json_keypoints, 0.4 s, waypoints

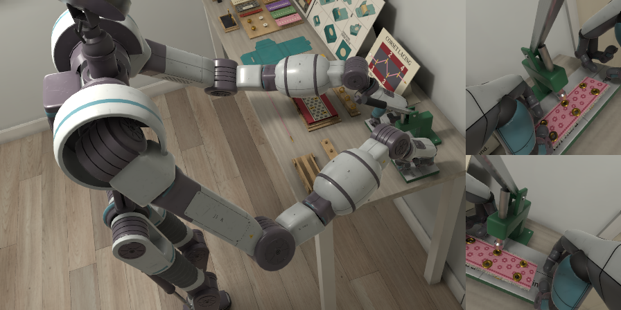R 811 -108 25, 1 16 -99, 100 -4 0, 7, tips 24 38 133, 26 78 136, 9 54 93. L 828 67 20, -4 -14 -99, -94 34 0, 7, tips 24 -38 133, 26 -78 135, 9 -54 93. Base. Camera 189 -1028 1293, 6 69 -72, 95 -26 -17
{"right": {"points": [810.0, -126.8, 143.6, 797.2, -107.0, 25.2, 824.5, -108.1, 25.2], "thumb": [23.7, 38.5, 133.4], "index": [26.1, 78.3, 135.5], "middle": [8.8, 54.1, 92.8]}, "left": {"points": [833.0, 83.6, 139.0, 814.8, 71.8, 20.2, 840.6, 62.6, 20.3], "thumb": [24.3, -38.5, 132.8], "index": [26.1, -78.4, 135.3], "middle": [8.9, -54.1, 93.1]}, "base": [0.0, 0.0, 0.000]}

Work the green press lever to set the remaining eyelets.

{"right": {"points": [810.1, -126.8, 143.1, 797.1, -106.9, 24.7, 824.7, -108.1, 24.7], "thumb": [23.7, 38.6, 133.4], "index": [25.8, 78.2, 135.5], "middle": [8.0, 54.2, 92.7]}, "left": {"points": [833.0, 83.7, 137.7, 816.8, 71.2, 18.9, 838.5, 63.4, 19.0], "thumb": [24.4, -38.7, 132.7], "index": [27.2, -70.2, 135.2], "middle": [8.9, -54.1, 93.2]}, "base": [-0.1, 0.0, 0.000]}
